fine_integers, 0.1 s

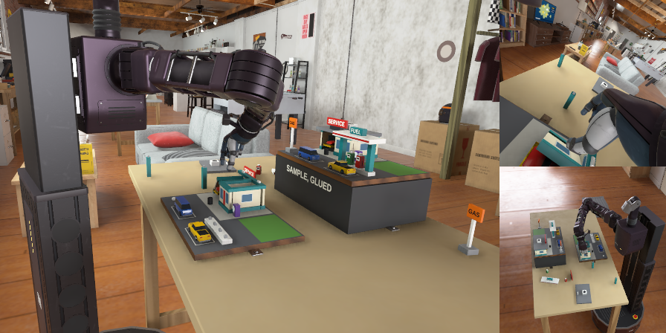R 301 -166 944, -20 9 -98, 28 96 4, 29, tips 13 11 104, 13 68 106, 5 36 62, -8 34 55, -18 33 49. Base. Camera -261 -965 1187, 61 75 -25, 78 -62 3
30065,-16605,94355,-4093,-28995,-972,2861,1256,1084,10442,1261,6790,10574,541,3621,6242,-812,3363,5510,-1804,3319,4926,0,0,0

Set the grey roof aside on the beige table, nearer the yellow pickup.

31755,-13359,95003,-2888,-29417,-722,2850,1264,1097,10444,1266,6785,10577,542,3637,6188,-822,3365,5453,-1797,3320,4980,2,3,0
